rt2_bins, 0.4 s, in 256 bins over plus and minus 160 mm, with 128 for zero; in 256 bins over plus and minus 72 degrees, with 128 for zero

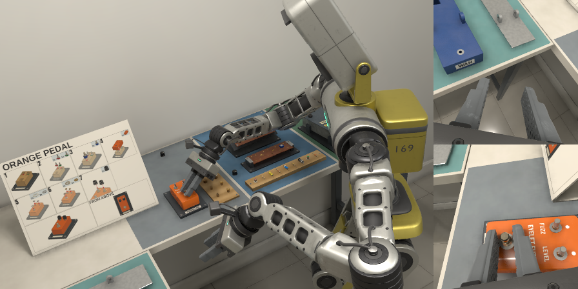R 550 -91 62, 60 50 -62, 64 -77 0, 18. L 438 277 162, 73 -10 -68, -14 -99 0, 39. Base. Camera 255 1098 982, 12 -84 -53, -99 -6 -14

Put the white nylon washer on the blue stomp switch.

0 128 128 128 128 128 128 179 128 128 128 128 128 128 164 128 128 128
